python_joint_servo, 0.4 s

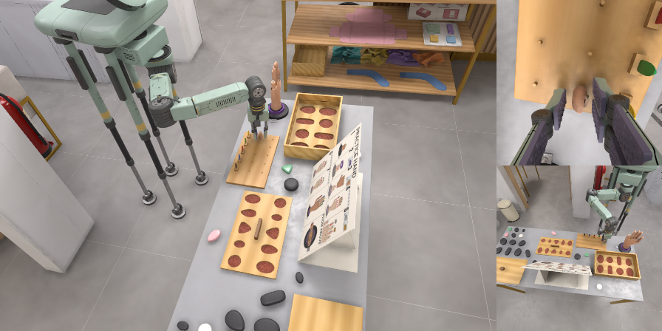R joints 57 99 -86 101 -80 92 111, 730 -49 40, 1 0 -100, -92 -40 -1, 30. Torso joints 609. Base. Camera 1274 -1027 1125, -36 55 -75, 89 44 -10
arm.servo_j([0.995, 1.732, -1.502, 1.769, -1.402, 1.599, 1.946])
arm.gripper.move(0.030)
torso.move(0.609)
base.move(0.000, 0.000, 0.000)

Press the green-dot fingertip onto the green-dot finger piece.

arm.servo_j([0.996, 1.732, -1.502, 1.771, -1.402, 1.599, 1.946])
arm.gripper.move(0.000)
